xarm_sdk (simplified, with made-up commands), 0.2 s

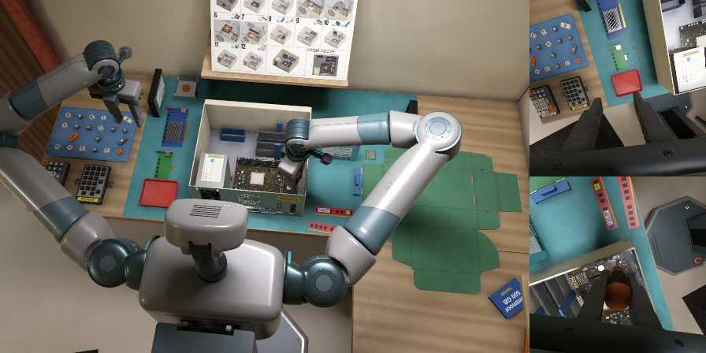R 444 -161 1040, 0 0 -100, -88 48 0, 29. L 500 318 1218, 0 0 -100, -12 -99 0, 50. Base. Camera -240 -151 2401, 45 5 -89, 9 -100 -1
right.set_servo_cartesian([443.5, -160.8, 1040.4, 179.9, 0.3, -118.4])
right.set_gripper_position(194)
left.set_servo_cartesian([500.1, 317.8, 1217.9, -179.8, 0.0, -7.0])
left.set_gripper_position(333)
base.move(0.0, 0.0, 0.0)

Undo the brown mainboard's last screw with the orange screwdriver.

right.set_servo_cartesian([442.1, -160.2, 1027.4, 180.0, 0.0, -117.6])
right.set_gripper_position(134)
left.set_servo_cartesian([500.2, 317.9, 1217.8, -179.9, 0.0, -7.0])
base.move(-0.1, 0.0, 0.0)
